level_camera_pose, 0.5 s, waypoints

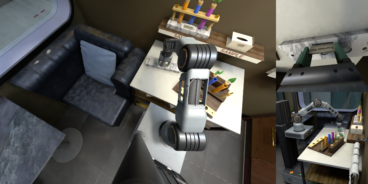R 220 640 517, 5 100 -1, -96 5 27, 67. Base. Camera 701, 0 93 37, 100 0 0
R555660379505600499404505527067 B500500500

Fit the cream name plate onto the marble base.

R555662379503600500404503527063
